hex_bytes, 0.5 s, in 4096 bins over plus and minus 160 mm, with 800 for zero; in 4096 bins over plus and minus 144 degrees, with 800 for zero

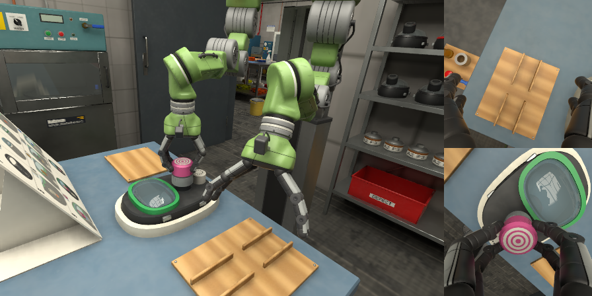R -87 320 618, 0 100 1, -100 0 -7, 41, tips 19 -28 146, 18 29 146, -18 29 146, -18 -28 146. L 74 289 375, -21 89 -40, -88 0 47, 126, tips 18 90 136, 18 -90 137, -18 -90 136, -18 90 137. Base. Camera 435, 3 39 92, 100 -6 0

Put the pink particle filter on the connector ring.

7FC804801809801A6CCAB80080080080D7FF80280D7FF80080680C7FB800800800800800800000800800800800800800800800800800800800800800800
